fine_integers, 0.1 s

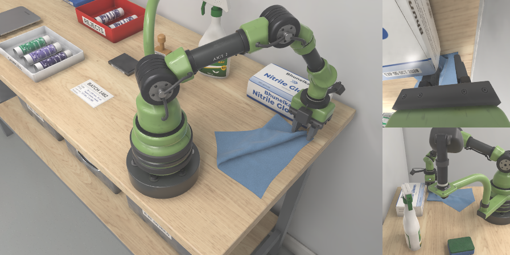R 375 105 926, 0 0 -100, 71 -71 0, 34. Camera 52 -552 1590, 2 71 -70, 100 -3 0
37465,10478,92633,29001,12061,-48,3408

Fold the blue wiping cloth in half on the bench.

36798,10265,95337,28987,12054,-34,3408
